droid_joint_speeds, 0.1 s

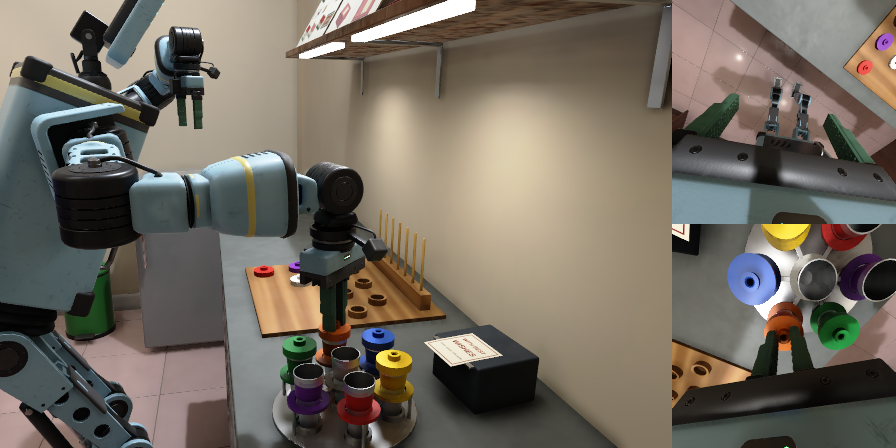R joints 123 107 -99 99 -94 90 -121, 288 -658 110, 1 -2 -100, -93 -38 -1, 17. L joints 132 30 -65 113 120 -113 93, 348 114 364, 0 0 -100, 0 -100 0, 110. Torso joints 437. Base. Camera -129 -1251 456, 56 79 -26, 82 -57 1

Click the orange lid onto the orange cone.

[-0.05, -0.01, -0.09, -0.01, 0.00, -0.13, 0.00, 1.00, 0.00, -0.02, -0.01, -0.02, -0.01, 0.00, 0.00, 0.00, 0.000, 0.000, 0.000, 0.00]
